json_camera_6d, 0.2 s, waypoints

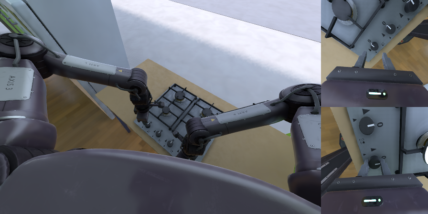R 126 257 593, 0 53 85, 72 -59 37, 33. L -82 67 622, 0 53 85, -7 85 -53, 46. Base. Head 10 58. Camera 1535, 0 -53 -85
{"right": {"position": [0.126, 0.257, 0.593], "rotation": [-0.699, -0.605, 0.381, 0.715, -0.592, 0.372], "gripper": 0.033}, "left": {"position": [-0.082, 0.067, 0.622], "rotation": [0.997, 0.060, -0.039, -0.072, 0.847, -0.527], "gripper": 0.046}, "base": [0.000, 0.000, 0.000], "head": [0.174, 1.014]}

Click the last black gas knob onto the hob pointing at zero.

{"right": {"position": [0.126, 0.259, 0.596], "rotation": [-0.699, -0.606, 0.381, 0.715, -0.592, 0.372], "gripper": 0.022}, "left": {"position": [-0.082, 0.067, 0.622], "rotation": [0.997, 0.061, -0.038, -0.072, 0.847, -0.527], "gripper": 0.046}, "base": [0.000, 0.000, 0.000], "head": [0.175, 1.014]}
